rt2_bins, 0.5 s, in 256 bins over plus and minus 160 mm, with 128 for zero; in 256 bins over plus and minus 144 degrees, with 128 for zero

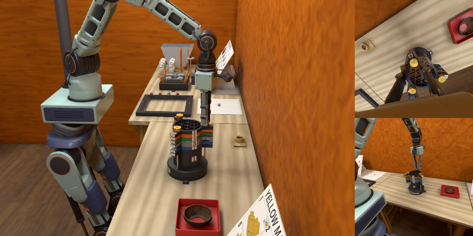R 517 -149 221, 0 0 -100, -23 -97 0, 24. Base. Camera 505 -1315 718, -7 92 -39, 100 7 -1

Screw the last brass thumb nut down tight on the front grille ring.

0 127 128 128 128 128 74 229 128 128 128
